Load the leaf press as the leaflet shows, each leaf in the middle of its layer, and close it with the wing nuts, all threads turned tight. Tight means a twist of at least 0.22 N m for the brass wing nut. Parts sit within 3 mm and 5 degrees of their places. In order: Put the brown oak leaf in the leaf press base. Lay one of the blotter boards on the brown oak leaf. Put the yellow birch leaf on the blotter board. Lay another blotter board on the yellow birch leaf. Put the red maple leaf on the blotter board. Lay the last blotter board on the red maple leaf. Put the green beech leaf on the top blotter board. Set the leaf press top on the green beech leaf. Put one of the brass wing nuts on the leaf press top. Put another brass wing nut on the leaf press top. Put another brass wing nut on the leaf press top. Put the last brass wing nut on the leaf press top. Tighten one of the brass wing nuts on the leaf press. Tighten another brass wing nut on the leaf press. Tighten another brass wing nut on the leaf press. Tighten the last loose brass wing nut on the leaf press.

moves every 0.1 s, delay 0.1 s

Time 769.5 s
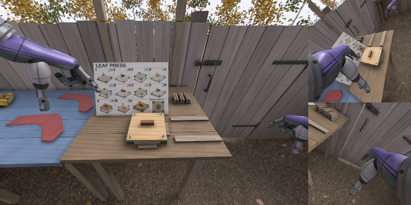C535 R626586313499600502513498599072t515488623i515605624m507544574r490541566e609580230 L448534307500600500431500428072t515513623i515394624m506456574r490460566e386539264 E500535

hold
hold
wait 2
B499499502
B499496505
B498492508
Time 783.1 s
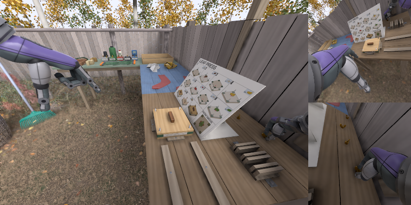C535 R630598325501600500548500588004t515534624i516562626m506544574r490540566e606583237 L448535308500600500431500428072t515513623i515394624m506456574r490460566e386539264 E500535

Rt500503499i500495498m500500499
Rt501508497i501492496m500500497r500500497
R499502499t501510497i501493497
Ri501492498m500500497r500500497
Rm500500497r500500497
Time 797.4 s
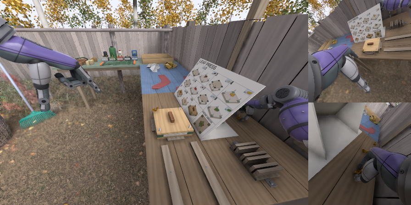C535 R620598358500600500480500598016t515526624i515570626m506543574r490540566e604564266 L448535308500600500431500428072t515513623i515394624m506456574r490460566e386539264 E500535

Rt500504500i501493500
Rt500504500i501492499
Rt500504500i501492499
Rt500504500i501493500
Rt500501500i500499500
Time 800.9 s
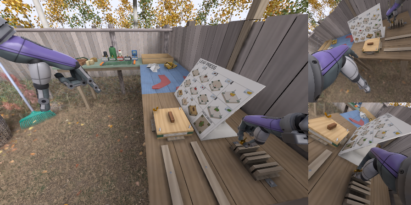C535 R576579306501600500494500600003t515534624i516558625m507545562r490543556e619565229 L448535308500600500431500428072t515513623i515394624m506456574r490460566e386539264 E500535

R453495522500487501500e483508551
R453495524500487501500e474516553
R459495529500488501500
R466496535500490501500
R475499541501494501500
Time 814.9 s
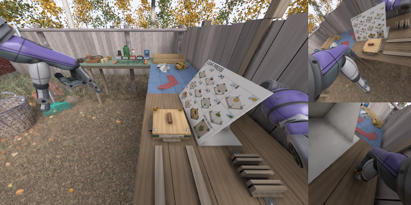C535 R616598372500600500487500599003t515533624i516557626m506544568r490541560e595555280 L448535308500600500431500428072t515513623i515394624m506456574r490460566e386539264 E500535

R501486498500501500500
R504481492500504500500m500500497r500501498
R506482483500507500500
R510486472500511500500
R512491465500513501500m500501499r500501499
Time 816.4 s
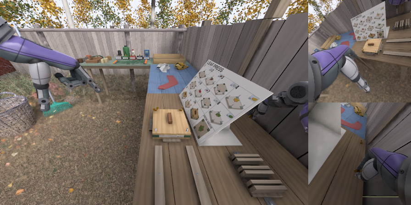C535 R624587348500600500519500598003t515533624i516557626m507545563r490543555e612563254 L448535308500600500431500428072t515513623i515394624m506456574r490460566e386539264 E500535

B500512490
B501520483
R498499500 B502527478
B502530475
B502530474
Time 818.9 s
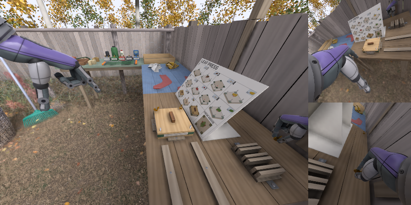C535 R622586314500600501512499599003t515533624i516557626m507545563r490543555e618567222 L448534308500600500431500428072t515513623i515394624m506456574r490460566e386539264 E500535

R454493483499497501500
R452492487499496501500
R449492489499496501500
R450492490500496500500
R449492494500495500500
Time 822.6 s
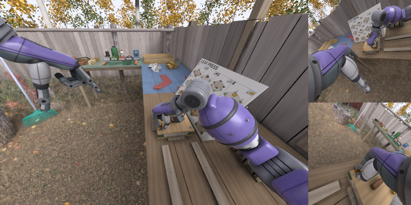C535 R507584327500600500425500566003t515533624i516557626m507545563r490543555e581574279 L448535308500600500431500428072t515513623i515394624m506456574r490460566e386539264 E500535

hold
R500500501
R500497500
R499497500
hold
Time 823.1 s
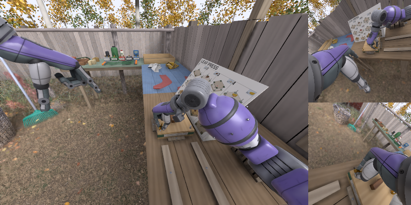C535 R507584327500600500425500566003t515533624i516557626m507545563r490543555e581573280 L448535308500600500431500428072t515513623i515394624m506456574r490460566e386539264 E500535

R499500501
R500503501
R500505500
R500506500
R500503500
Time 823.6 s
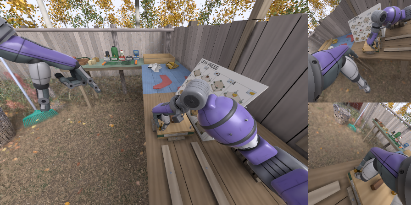C535 R506585327500600500425500566003t515533624i516557626m507545563r490543555e580574279 L448535308500600500431500428072t515513623i515394624m506456574r490460566e386539264 E500535

hold
hold
R500502500
R500504500
R500505500
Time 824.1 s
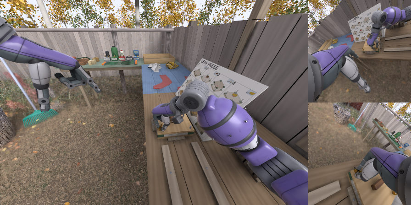C535 R506586327500600500425500566003t515533624i516557626m507545563r490543555e580574279 L448535308500600500431500428072t515513623i515394624m506456574r490460566e386539264 E500535

R500504500
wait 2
Rt501507498i501494498
Rt500502499i500498499
Rt500499500i500501500
Rt500499500i500501500
Rt500498500i500502500
Rt500498500i499502500
Rt500495500i499507500m500500502r500499502
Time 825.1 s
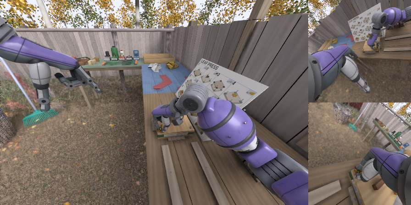C535 R506587327500600500425500566006t515531624i516559626m507545563r490543555e581575278 L448535308500600500431500428072t515513623i515394624m506456574r490460566e386539264 E500535

Rt500490500i499512500m500501504r500499505
Rt500486500i499515499m500499506r500499505
Rt500491500m500499503r500499505
Rt500497500i500506500m500498505r500499505
Rm499499505r500499504
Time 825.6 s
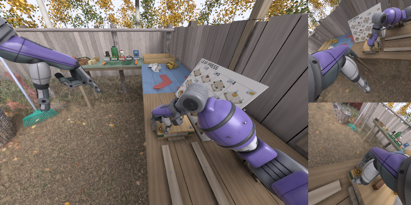C535 R506587327500600500425500566028t515517624i514575625m507544569r490542562e581575278 L448535308500600500431500428072t515513623i515394624m506456574r490460566e386539264 E500535

Rr500499503
Rm500500503
hold
hold
R500498500
R500494500
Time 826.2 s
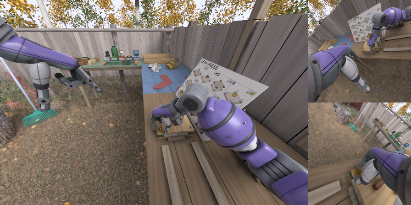C535 R506587327500600500425500566027t515518624i515577626m506543575r490540566e581575278 L448535308500600500431500428072t515513623i515394624m506456574r490460566e386539264 E500535

R500489500
R500481500
R503475499500501500500
R517481495500506500500
R534491491500512500500
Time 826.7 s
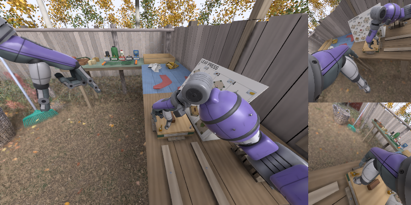C535 R507579327500600500425500567027t515518624i515577626m506543575r490540566e580571281 L448535308500600500431500428072t515513623i515394624m506456574r490460566e386539264 E500535

R546497488499516500500
R550497487499518500500
R551497486500518500500
R551497486500518499500
R552498485500518499500
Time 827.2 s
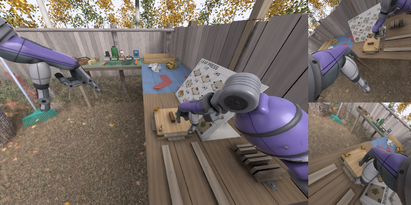C535 R533576320499600501450499587027t515518624i515577626m506543575r490540566e597570270 L448535308501600500431500428072t515513623i515394624m506456574r490460566e386539264 E500535

R551500484499518500500
R552502482499517500500
R549503482500515500500
R542503483500513499500
R534503486499510499500e524468459
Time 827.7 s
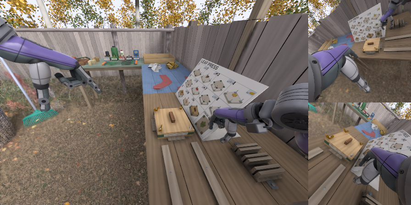C535 R560577311499600501479499598027t515518624i515577626m506543575r490540566e616563246 L448535308501600500431501428072t515513623i515394624m506456574r490460566e386539264 E500535

R530504487499509500500e518470461
R532504488500509500500e506499466
R537504488500509500500e494529471
R544506489500510500500e488537472
R549508494499509499500e488530475
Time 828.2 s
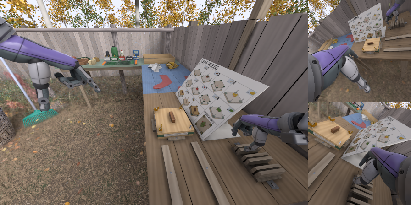C535 R575578305499600500494499600027t515518624i515577626m506543575r490540566e621559227 L448534307501600500431500428072t515513623i515394624m506456574r490460566e386539264 E500535

R552509500499508499500
R552509506499506499500
R553510510500504499500
R553510512500504499500
R551510514500504500500
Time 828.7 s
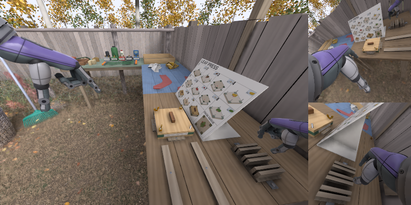C535 R602582306500600500507500600027t515518624i515577626m506543575r490540566e617569218 L448535308500600500431500428072t515513623i515394624m506456574r490460566e386539264 E500535

R546508517500504500500
R537507524500503499500
R525505533500503499500
R513504540
R505503543501502499500
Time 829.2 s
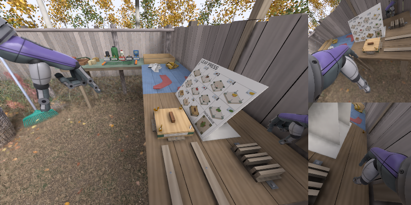C535 R625587319499600499514501599027t515518624i515577626m506543575r490540566e620563224 L448535308500600500431500428072t515513623i515394624m506456574r490460566e386539264 E500535

R500502542501502499500e498492537
R498501546501503500500e486511548
R495501551e478517556
R494500554501502500500
R494500553501502499500
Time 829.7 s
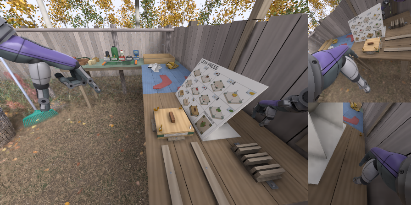C535 R625588343499600499517501599027t515518624i515577626m506543575r490540566e616561246 L448534308500600500431500428072t515513623i515394624m506456574r490460566e386539264 E500535

R494499546
R495500537500501499500
R496499525
R497499511
R499499503501500499500
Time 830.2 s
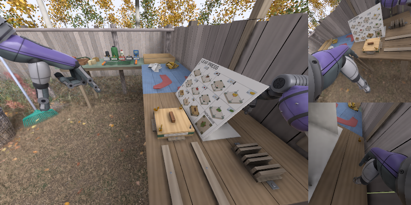C535 R623588362499600499520501598027t515518624i515577626m506543575r490540566e604559269 L448534307500600500431500428072t515513623i515394624m506456574r490460566e386539264 E500535

hold
hold
R499500500
hold
B500497503
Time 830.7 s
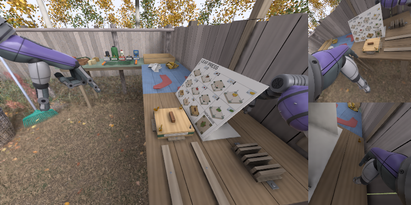C535 R623588362500600500520500598027t515518624i515577626m506543575r490540566e604559269 L448534307500600500431500428072t515513623i515394624m506456574r490460566e386539264 E500535

B499493507
B499488512
B498484516
B498480520
B498476523
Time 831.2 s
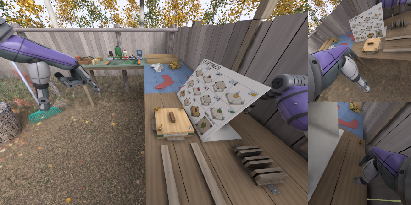C535 R623588362500600500520500598027t515518624i515577626m506543575r490540566e604559268 L448534307500600500431500428072t515513623i515394624m506456574r490460566e386539265 E500535

B498473526
B497469530
B497467532
B497466534
B497464536
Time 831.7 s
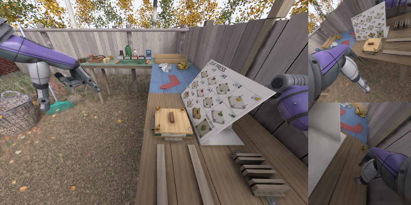C535 R623588363500600500520500598027t515518624i515577626m506543575r490540566e603559268 L448534308500600500431501428072t515513623i515394624m506456574r490460566e385539266 E500535

B497462537
B497462537
B497462538
B497462537
R500500500 B497463536
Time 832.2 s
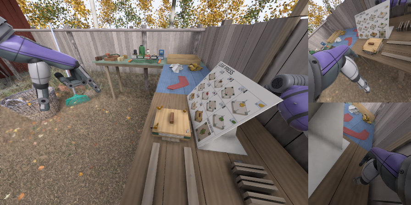C535 R623588363500600500520500598027t515518624i515577626m506543575r490540566e603559268 L448534307500600500431500428072t515513623i515394624m506456574r490460566e385539266 E500535

B497465535
B497466534
B497468531
B498472528
B498475526
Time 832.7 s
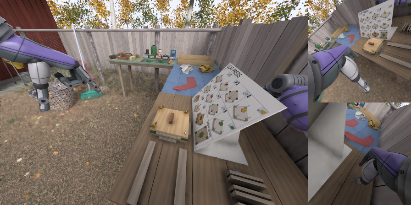C535 R623588362500600500520500598027t515518624i515577626m506543575r490540566e603559268 L448534307500600500431500428072t515513623i515394624m506456574r490460566e385539265 E500535

B498479521
B498482517
B499486513
B499491510
B499495505
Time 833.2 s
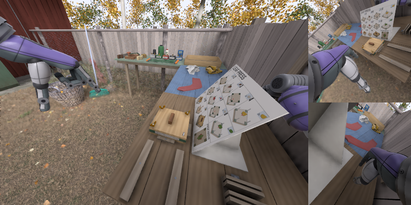C535 R623588363500600500520500598027t515518624i515577626m506543575r490540566e604559269 L448534307500600500431500428072t515513623i515394624m506456574r490460566e386539264 E500535

hold
hold
hold
hold
R510502500499506499500
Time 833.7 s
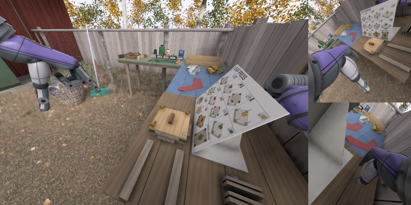C535 R623588362500600500520500598027t515518624i515577626m506543575r490540566e604559269 L448534307500600500431500428072t515513623i515394624m506456574r490460566e386539264 E500535

R519504500499513497500
R523505501499516496500
R524506501499516496500
R524506501499516496500
R523506501498516497500
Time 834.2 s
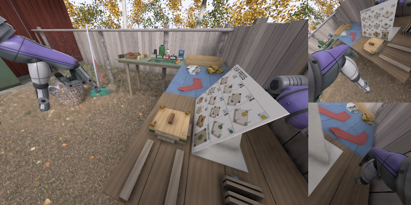C535 R632590363504600497540501592027t515518624i515577626m506543575r490540566e603557271 L448534307500600500431500428072t515513623i515394624m506456574r490460566e386539264 E500535

R522505501498515497500
R519504501499513497500
R511502501500507497500
hold
R501500500
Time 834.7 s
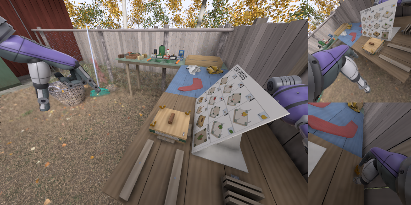C535 R643592363508599494560500580027t515518624i515577626m506543575r490540566e599553276 L448534307500600500431500428072t515513623i515394624m506456574r490460566e386539264 E500535

R501500500500500500500
hold
hold
hold
R507506505
R512512509
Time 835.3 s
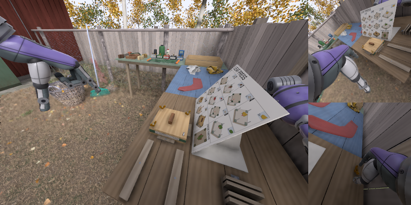C535 R643592363508599494560500580027t515518624i515577626m506543575r490540566e599553276 L448534307500600500431500428072t515513623i515394624m506456574r490460566e386539264 E500535

R508515507
R503515503
R501510500
hold
hold
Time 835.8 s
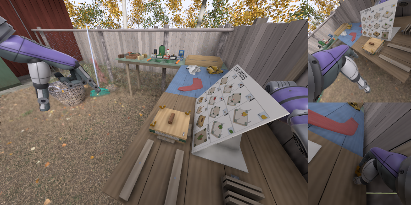C535 R646598365508599494560500580027t515518624i515577626m506543575r490540566e595549282 L448534307500600500431500428072t515513623i515394624m506456574r490460566e386539264 E500535

Rt500503500i500496500
Rt500505500i500494500
hold
Rt500504500i500493500
Rt500504500i500493500
